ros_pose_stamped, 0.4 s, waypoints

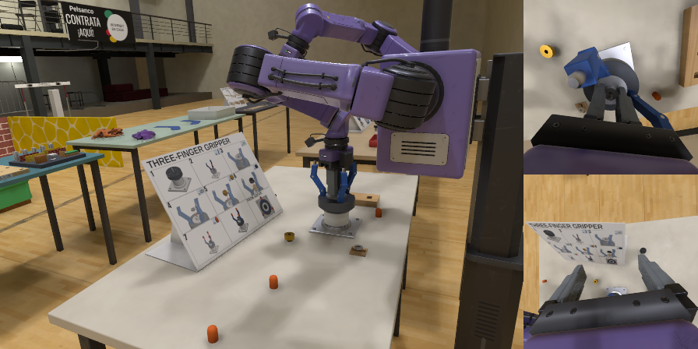R 488 -39 1187, 45 22 -86, 25 -96 -12, 94. L 281 -6 899, 0 1 -100, -35 -94 -1, 22. Base. Camera -62 925 1242, 52 -81 -28, -85 -52 -5
right_pose: {position: {x: 0.4882, y: -0.0393, z: 1.1872}, orientation: {x: -0.960, y: -0.107, z: -0.245, w: 0.090}}
right_gripper: {position: 0.0939}
left_pose: {position: {x: 0.2813, y: -0.0056, z: 0.8987}, orientation: {x: -0.984, y: 0.179, z: 0.003, w: 0.004}}
left_gripper: {position: 0.0222}
base: {forward: 0.0000, left: 0.0000, turn_left: 0.000}

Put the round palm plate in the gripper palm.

right_pose: {position: {x: 0.4881, y: -0.0389, z: 1.1872}, orientation: {x: -0.960, y: -0.107, z: -0.245, w: 0.089}}
left_pose: {position: {x: 0.2811, y: -0.0053, z: 0.8954}, orientation: {x: -0.984, y: 0.179, z: 0.002, w: 0.003}}
left_gripper: {position: 0.0001}
base: {forward: 0.0002, left: 0.0000, turn_left: 0.000}
